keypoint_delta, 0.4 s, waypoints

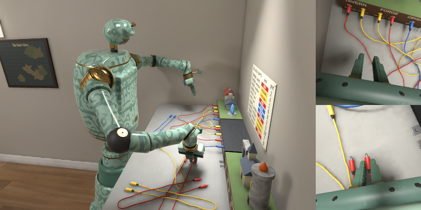R 142 619 848, 16 91 39, 92 0 -39, 11. L 241 479 1444, 33 94 -7, -21 0 -98, 21. Base. Camera 641, -2 36 93, 100 5 0

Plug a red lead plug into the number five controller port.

R517453570551499478520499473 L500500500 B500500500
